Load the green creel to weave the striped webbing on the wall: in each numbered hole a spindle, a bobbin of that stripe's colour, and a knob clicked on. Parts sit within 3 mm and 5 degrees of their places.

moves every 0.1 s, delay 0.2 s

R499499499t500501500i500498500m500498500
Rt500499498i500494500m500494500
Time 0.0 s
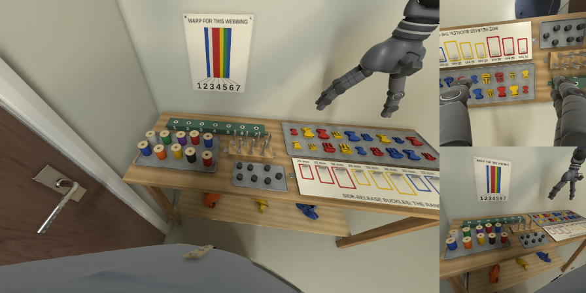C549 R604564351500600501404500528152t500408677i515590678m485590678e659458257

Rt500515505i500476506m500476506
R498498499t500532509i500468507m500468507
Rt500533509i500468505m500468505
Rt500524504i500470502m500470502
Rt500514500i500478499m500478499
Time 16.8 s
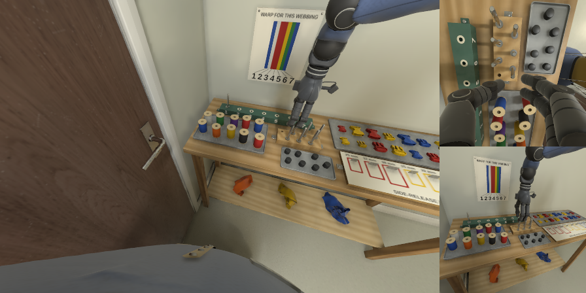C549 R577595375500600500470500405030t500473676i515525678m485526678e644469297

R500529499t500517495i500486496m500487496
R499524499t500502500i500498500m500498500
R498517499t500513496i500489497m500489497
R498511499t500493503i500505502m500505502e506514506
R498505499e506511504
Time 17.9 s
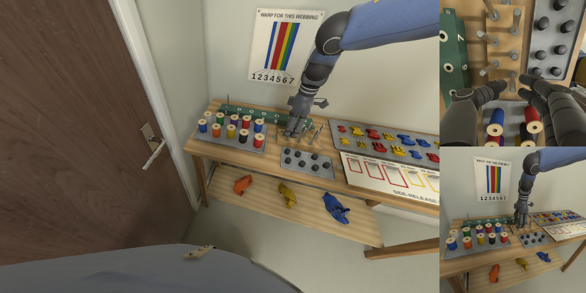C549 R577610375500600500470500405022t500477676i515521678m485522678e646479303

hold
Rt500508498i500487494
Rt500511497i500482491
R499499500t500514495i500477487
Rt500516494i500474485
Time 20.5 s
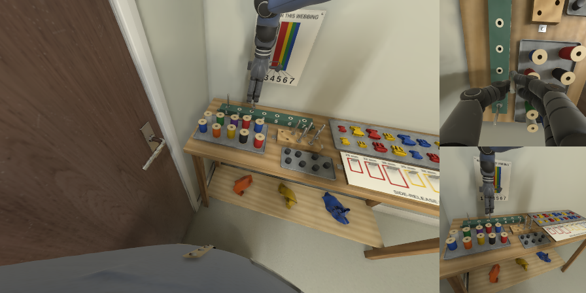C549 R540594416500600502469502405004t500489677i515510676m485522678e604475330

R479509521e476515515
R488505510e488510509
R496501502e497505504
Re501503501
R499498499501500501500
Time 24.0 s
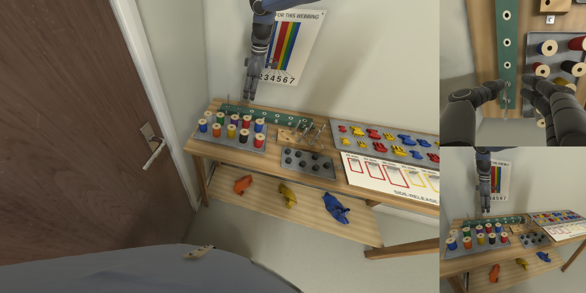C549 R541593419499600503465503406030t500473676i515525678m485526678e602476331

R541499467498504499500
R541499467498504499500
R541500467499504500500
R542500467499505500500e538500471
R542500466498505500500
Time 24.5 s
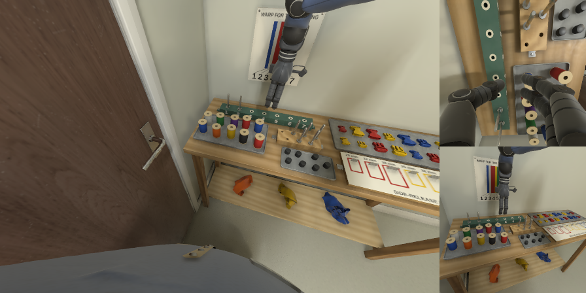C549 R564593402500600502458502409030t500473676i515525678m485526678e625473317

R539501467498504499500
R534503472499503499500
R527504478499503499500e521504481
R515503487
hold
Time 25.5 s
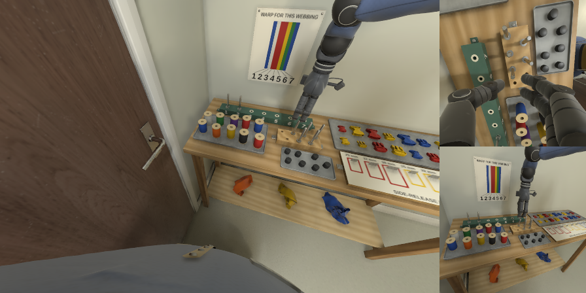C549 R587596384500600500450500413030t500473676i515525678m485526678e647474298

R499524499t500505499i500496499m500496499e502513509
R498517498t500514495i500488496m500489496
R498511499t500492503i500506502m500505502
R499505499t500492503
Rt500489504i500509503
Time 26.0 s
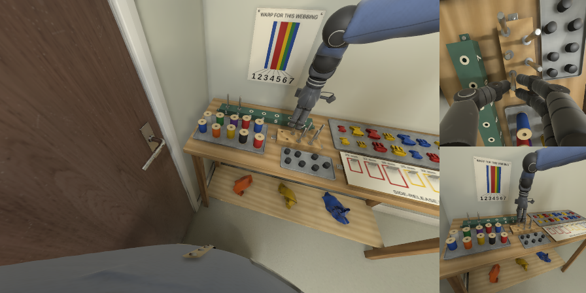C549 R587609384500600500450500413005t500487673i515514675m485514675e648480303

Rt500496502i500504501
hold
Rt500510500i500489500
Rt500514499i500482496
hold
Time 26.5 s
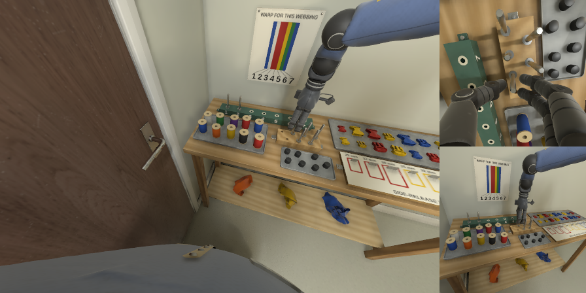C549 R587610384500600500450500413022t500477677i515522678m485521678e648482303

Rt500506499
Rt500507498i500487494
Rt500510496i500482490
Rt500512495i500478487
Rt500515494i500475486
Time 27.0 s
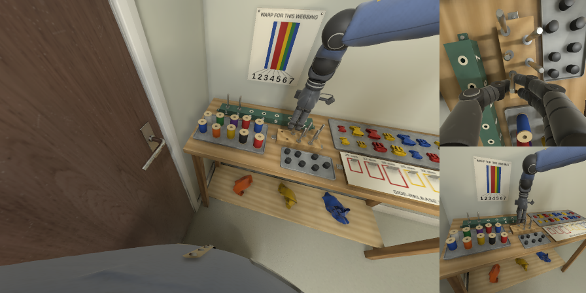C549 R587610384500600500450500413006t500487677i515510677m485521678e648482303

Rt500517492i500474485
Rt500519491
hold
hold
R499486499
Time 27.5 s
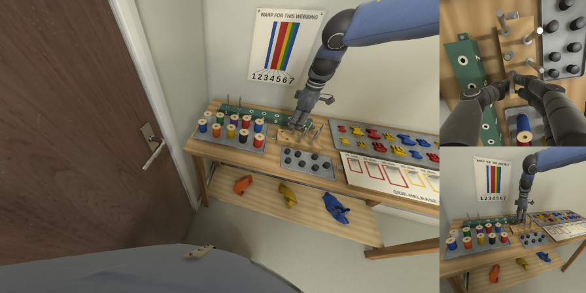C549 R587610384500600500450500413004t500488676i515509676m485521678e648482303

R498474500
R496470502
R491475506500499500500
R481483516500498500500e481492513
R472490525500496500500e473494523
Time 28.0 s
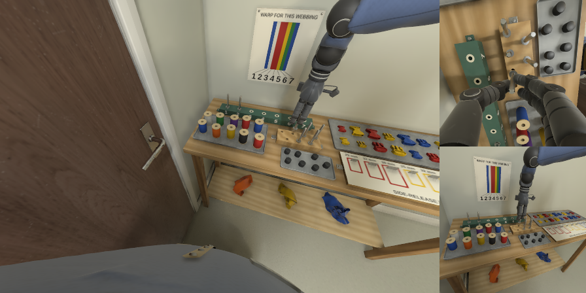C549 R586601385500600500450500413004t500488676i515509676m485521678e648478301

R465493531501495500500e468498529
R463495533501495500500e467501530
R462497533501495500500
R462497533502495500500
R462497533502495500500
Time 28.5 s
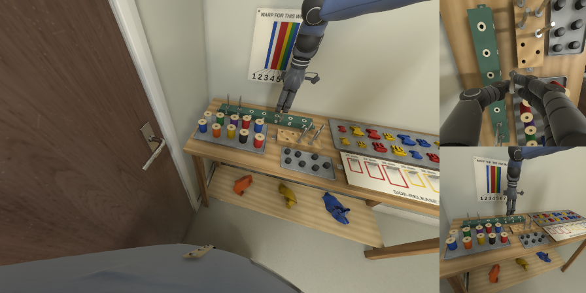C549 R571597399500600501457500410004t500488676i515509676m485521678e633475312

R462498533502495500500e462506527
R462500534502495500500e461506526
R463500532502495500500e462508525
R469502527501496500500e469510521
R476504520501497500500e477510516
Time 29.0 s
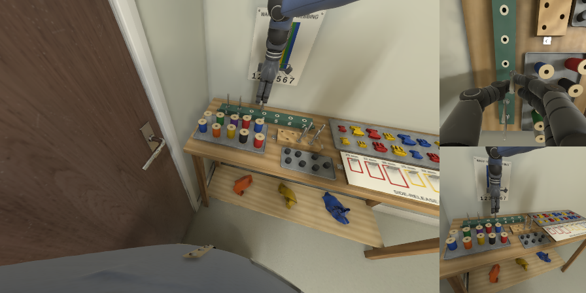C549 R551597417500600502466502406004t500488676i515509676m485521678e613476327

R487502511e488507509
Re497504503
hold
R499498498501500501500
hold
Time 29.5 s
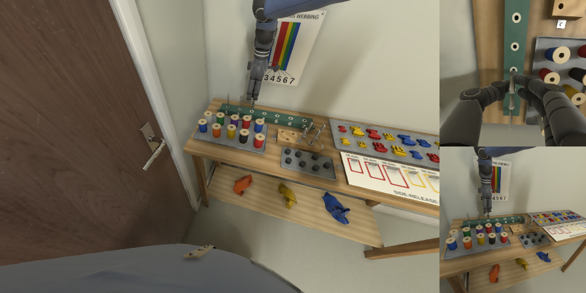C549 R543598425499600503469503405004t500488676i515509676m485521678e602479333

hold
R499503500501500500500
R499507499
R499508499
R499506499
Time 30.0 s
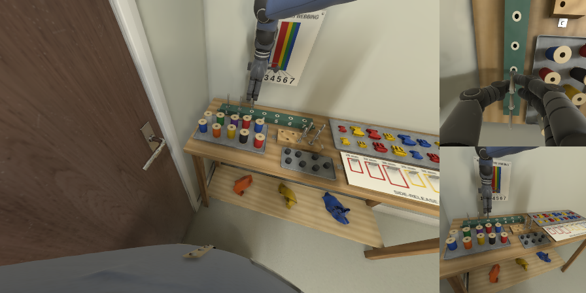C549 R543599425498600504469504405004t500488676i515509676m485521678e604480333

R499505499
R499503499
R498503499
R498502499
R499501499
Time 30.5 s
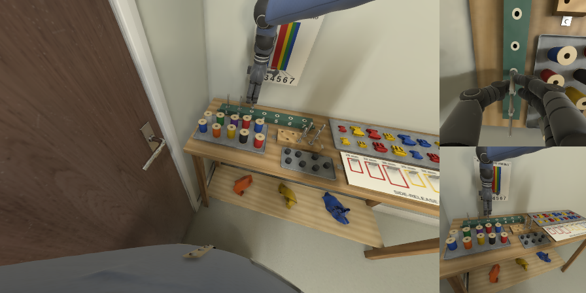C549 R543603425498600504469504405004t500488676i515509676m485521678e605482334

hold
hold
hold
R498507499t500501500i500497499
R498514499t500501500i500499500
R499512499t500499500i500501500m500502500
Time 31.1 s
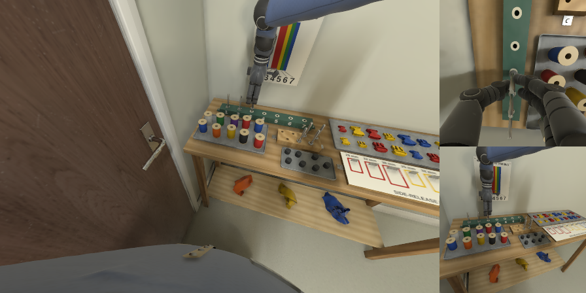C549 R543604425498600504469504405004t500488676i515509676m485521678e605483334

Rt500498499i500502499m500503500
R499498499t500497499i500503499m500505500
R498495499t500489499i500509500m500508500
R498484500t500486500i500512502
R499472499t500490500m500503500e496486494
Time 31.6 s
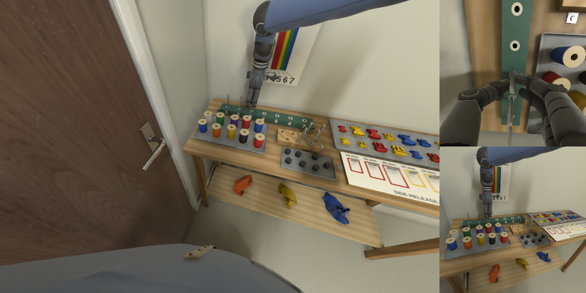C549 R543608425498600504469504405011t500485677i515513676m485524678e605485335

R501469496m500499500e498484492
R504473493i500503501m500496500e503486490
R513482483
R523487473
R530491465499500500500
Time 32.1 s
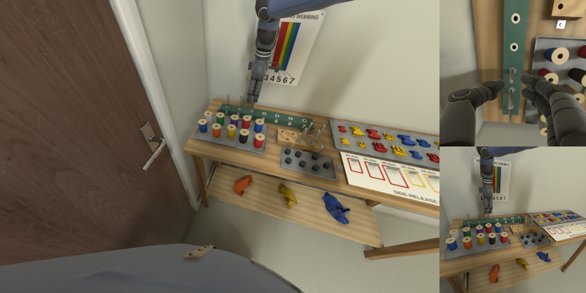C549 R544597423498600505469504405031t500473676i515524678m485528678e606478331

R532493462498500500500
R532495461e533492474
R532497460498500499500
R532497460
R533498460498500499500
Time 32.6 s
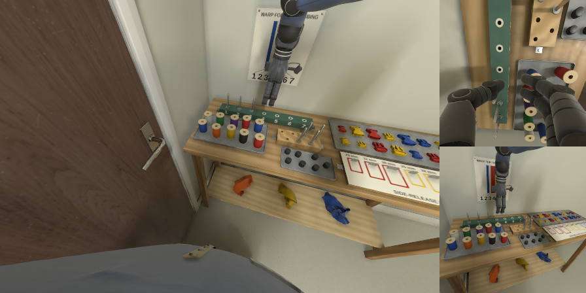C549 R559593406498600504469503405030t500473676i515525678m485525678e623473318

R533498460
R533499460498500499500e531499469
R532501461e529500469
R530502463498500500500e528502470
R525506469498500500500
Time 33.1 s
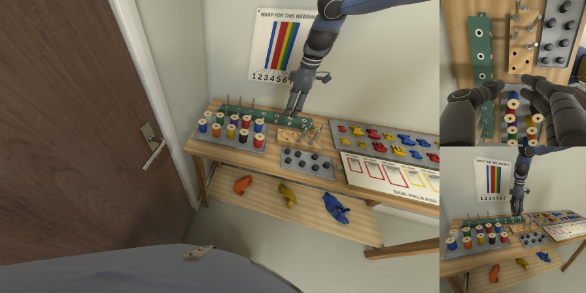C549 R577592385500600502469502405030t500473676i515525678m485525678e642471301

R518507478
R509506488
R501501496499500499500
hold
R498498500
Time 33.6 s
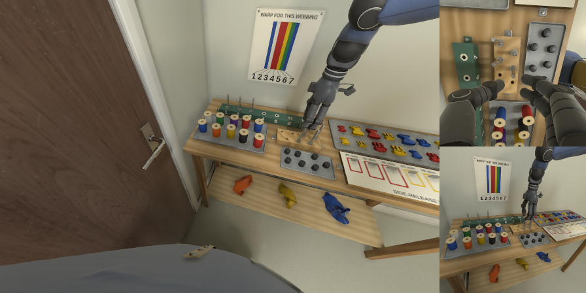C549 R589595371499600501469500405030t500473676i515525678m485525678e653472289

R499501499t500504500i500497500m500497500
R500512499t500504499i500496499
R500524499t500517494i500486495m500487496
R499528499t500504499i500497499m500497499e509524512
R498524500t500515495i500488496m500488496e512529511
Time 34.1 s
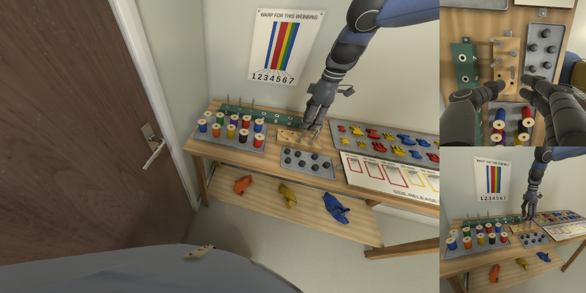C549 R589598371500600500469500405026t500475676i515523678m485524678e653473291

R498517499t500493504i500506503m500505503e510524508
R499511499
R499505499t500489504i500508503m500507503
Rt500496501
Ri500501500
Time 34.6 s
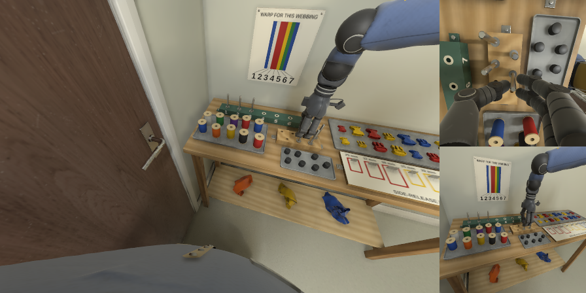C549 R589609371500600500469500405015t500481676i515518677m485519677e656484295

hold
Rt500513499i500489500
Ri500482496
hold
Ri500490496
Rt500507499i500486493
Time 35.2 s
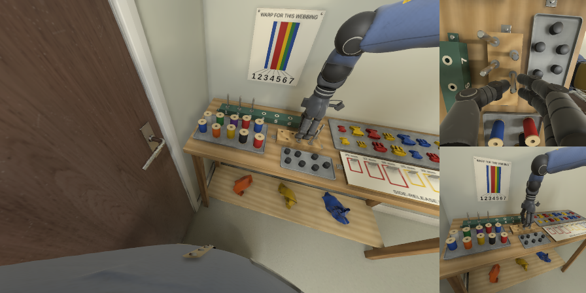C549 R589610371500600500469500405009t500486676i515513678m485521678e657484295

Rt500510497i500481489
Rt500513496i500477487
Rt500515494i500474486
Rt500517492i500474485
Rt500519490
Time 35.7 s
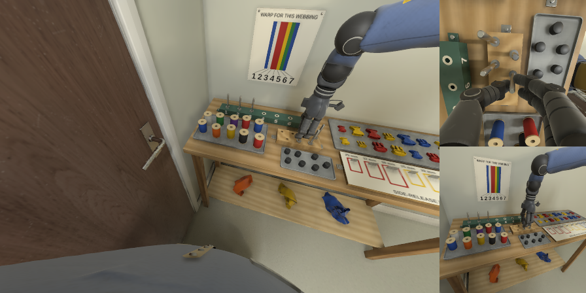C549 R589610371500600500469500405006t500487677i515509676m485521678e657484295

hold
hold
R499484499
R498470500
R495469505
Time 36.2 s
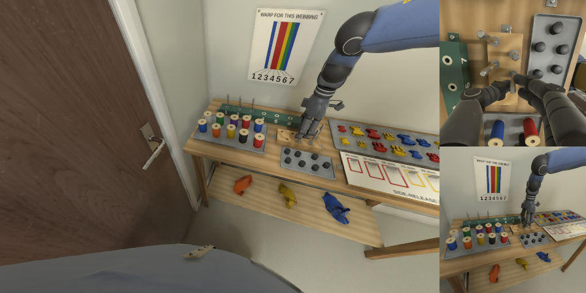C549 R589610371500600500469500405004t500489677i515509676m485521678e657484295

R490477512
R482485527501500500500e479492519
R474490539e471494529
R470494545501500500500e468499535
R469495546e467503536
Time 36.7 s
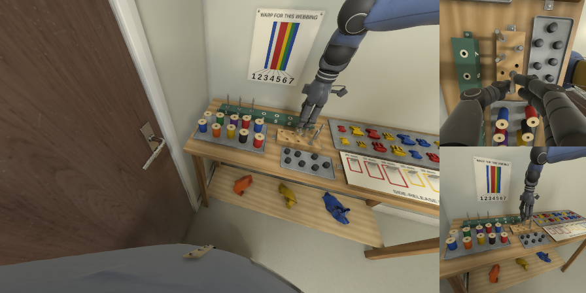C549 R586598377500600501469500405004t500489676i515509676m485522678e651478297

R470497546502500500500e467505535
R470498546e466506534
R469499546502500501500e465508534
R469500545502500501500e465510532
R474502539503500500500e469511527
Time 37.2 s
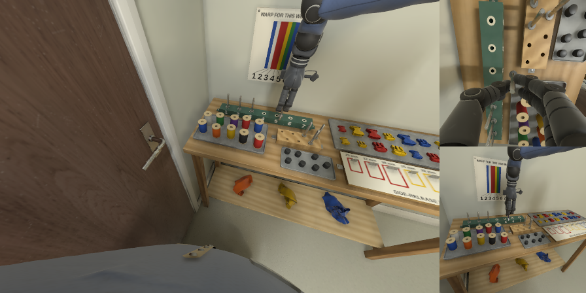C549 R571597402499600501469501405004t500489676i515509676m485522678e633478315

R480504529e476510521
R489502515
hold
hold
R500498499
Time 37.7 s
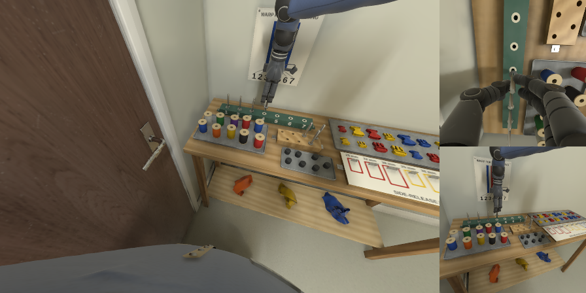C549 R559598419499600503469503405004t500489676i515509676m485522678e618481327

R499499500
R499503500
R499507500
R499507499499500500500
R499506499
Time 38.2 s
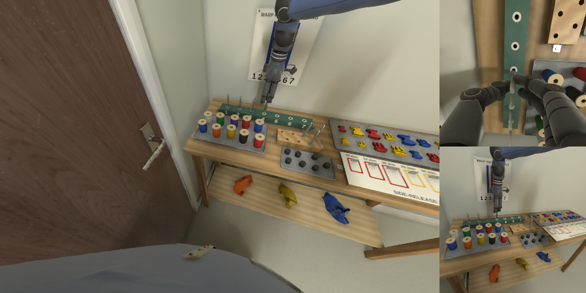C549 R559599420499600504469504405004t500489676i515509676m485522678e618482327

R498504499
R498503499
R499503499
R499503499
hold
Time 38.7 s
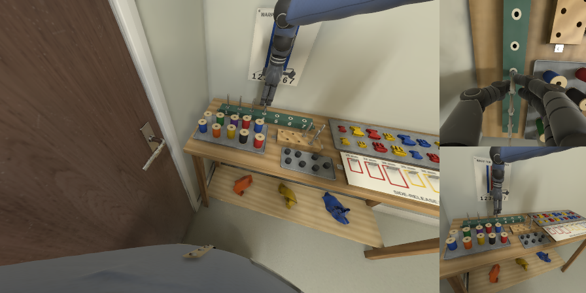C549 R559603420499600503469503405004t500489676i515509676m485522678e618484329

hold
hold
R499507499t500501500i500497499
R499515500t500499500i500499500
R499512500t500499500i500501500m500502500
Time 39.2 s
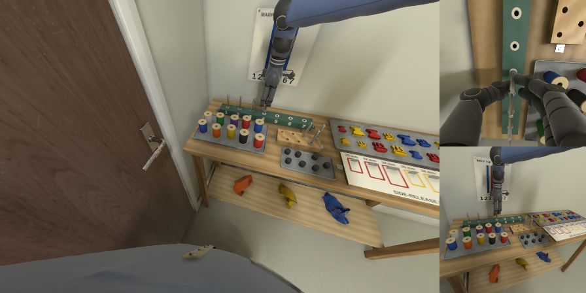C549 R559604420499600503469503405005t500489676i515509676m485522678e619485329

Rt500498499i500502499m500503500
R498497499t500497499i500503499m500505500
R498494498t500489499i500508500m500508500
R499482499t500487500i500512502m500507500
R500470499t500490500m500503500
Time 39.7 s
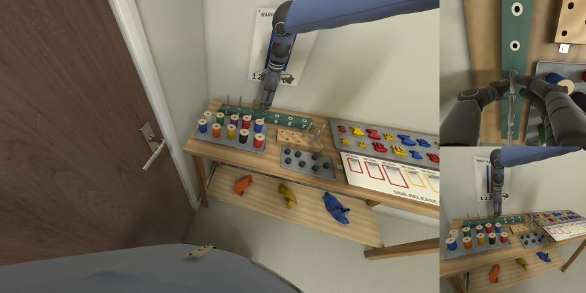C549 R559608420499600503469503405013t500484676i515513676m485525678e619488330

R502467496m500498500e497483491
R507474491500501499500t500499500i500503501m500496500
R518482480499502499500
R529489470499503500500
R536494463499504500500m500499500
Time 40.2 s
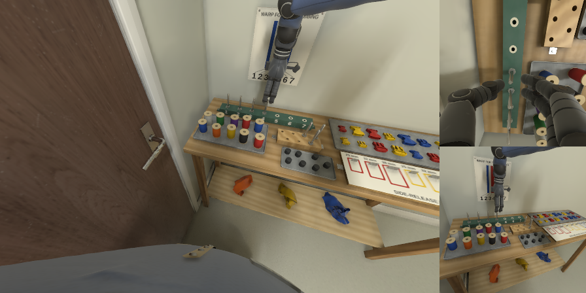C549 R562595417499600504468503405031t500473676i515525678m485527678e619480326

R539497459499504500500e538496469
R538498459498504500500
R538498459498504499500
R538500459498504499500
R537501461498504500500
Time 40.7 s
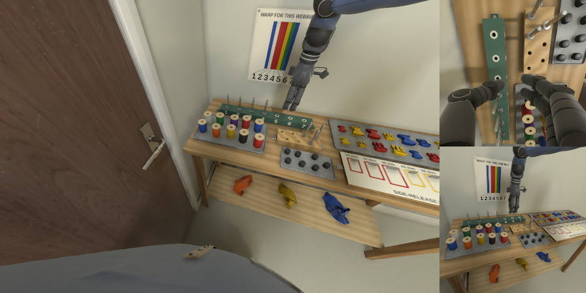C549 R581593397499600502462502408030t500473676i515525678m485526678e639477309

R532504466498503500500e528505471
R525505474498502499500e519503479
R512502486499501499500
R503501495
hold
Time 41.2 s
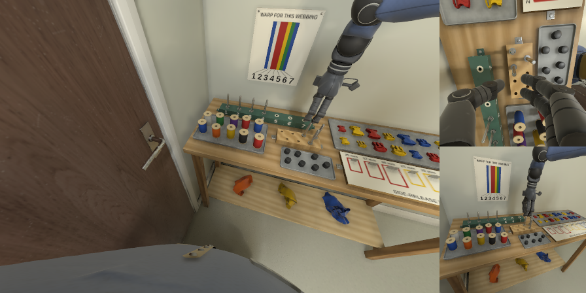C549 R598595380500600500457500410030t500473676i515525678m485526678e655478293

hold
R499511499t500504500i500497500m500496500
R499524499t500504499i500496499m500496499
R499529499t500517494i500486495m500486495
R498524500t500503499i500497499m500496499e502513508
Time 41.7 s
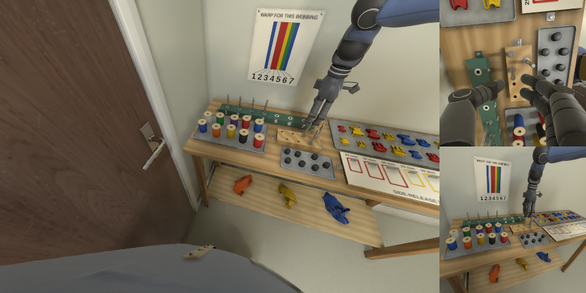C549 R599599380500600500457500410027t500475676i515524678m485524678e656480292

R498517499t500514495i500489496m500489496
R498511499t500493504i500506503m500505503
R499505499
R499501499t500490504m500507503
Rt500496501
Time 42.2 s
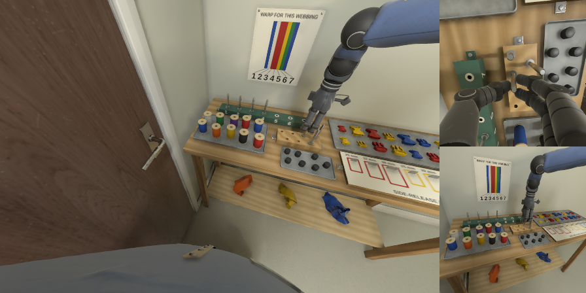C549 R599610380500600500457500410011t500483674i515516676m485516676e657485296

hold
Rt500513499i500489500
Ri500483496
Ri500484495
Rt500505499i500490495
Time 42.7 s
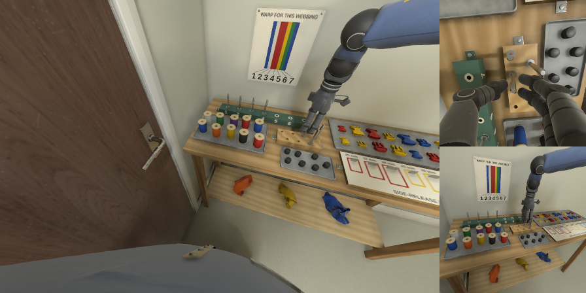C549 R599610380500600500457500410014t500483676i515517679m485521678e657486296

Rt500507498i500486493
Rt500510497i500480489
Rt500512496i500476486
Rt500514494i500474485
Rt500516493
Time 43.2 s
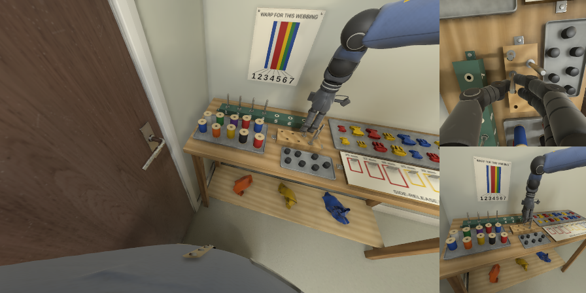C549 R599610380500600500457500410005t500488677i515509676m485521678e657486296

Rt500518491
hold
hold
R499484499
R498471500
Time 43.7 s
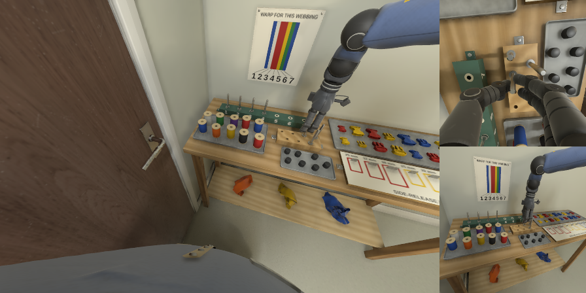C549 R599610380500600500457500410004t500488676i515509676m485521678e657486296

R495468503
R492475509e489488504
R484483522500498500500e481491517
R476490535501496500500e474496528
R470495542502495500500e470500534
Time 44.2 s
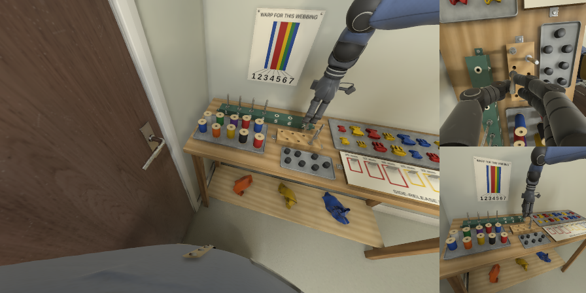C549 R597598383500600500457500410004t500488676i515509676m485521678e655481295

R468497544502495500500e468502535
R468497544502495500500
R470499542502495500500
R475502535502495500500
R481504525502497500500
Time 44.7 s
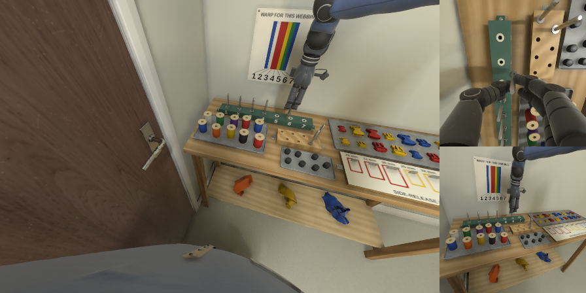C549 R582597405499600502466501406004t500488676i515509676m485521678e638479311

R490503512
R497500503
hold
R499498499501499500500
hold
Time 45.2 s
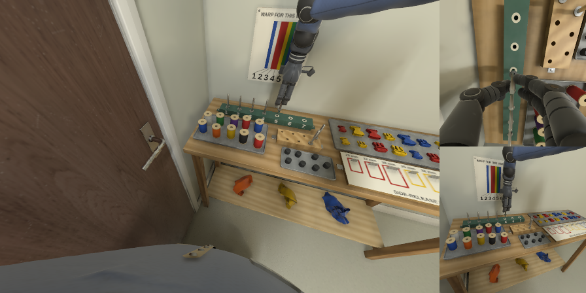C549 R576598415499600503469503405004t500488676i515509676m485521678e629482320

hold
R498503500
R498506499501500501500
R499507499
R500506499
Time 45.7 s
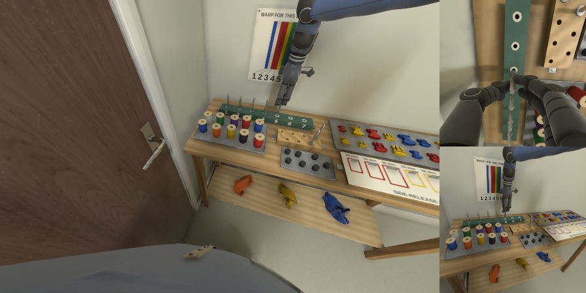C549 R575599415499600504470503405004t500488676i515509676m485521678e630482320

R499505499
R498504499
R498503499
R499502499e497501503
Re497500502
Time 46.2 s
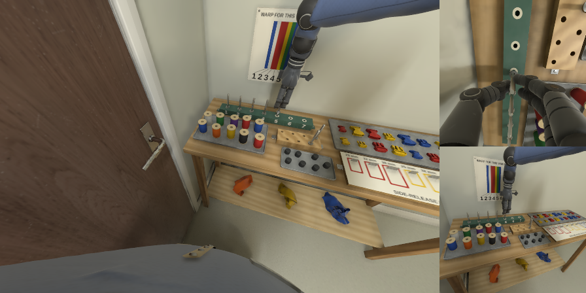C549 R575603415498600505470504405004t500488676i515509676m485521678e631485320

hold
hold
hold
R498507500t500501500i500497499
R498515499t500501500i500499500
R499512499t500499500i500501500m500502500
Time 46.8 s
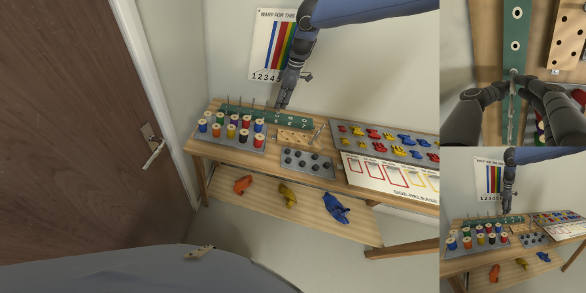C549 R575604415498600505470504405004t500488676i515509676m485521678e631484320

Rt500498499i500502499m500503500
R499497499t500497499i500503499m500505500
R498495499t500489499i500508500m500508500
R498482499t500486500i500512502
R499470499t500490500m500503500
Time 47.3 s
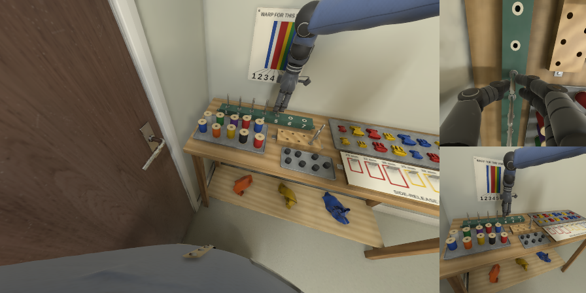C549 R575608415498600505470504405011t500485676i515513676m485524678e631487322

R501467496m500498500
R504473491i500503501m500496500
R511482478499500499500e511489484
R518488465498500499500e521490476
R523494455e530494470
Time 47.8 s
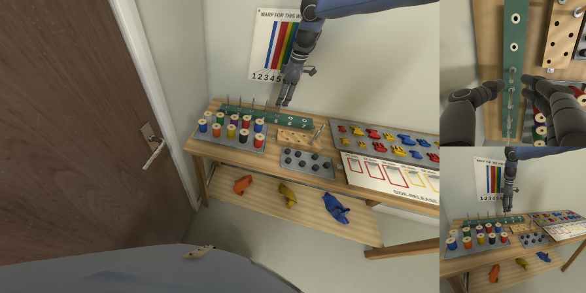C549 R576596413498600505470504405031t500473676i515524678m485528678e632481317

R525496452498500500500e533497467
R526499450e532499466
R525499451498500499500
R525500451498500499500
R524501453
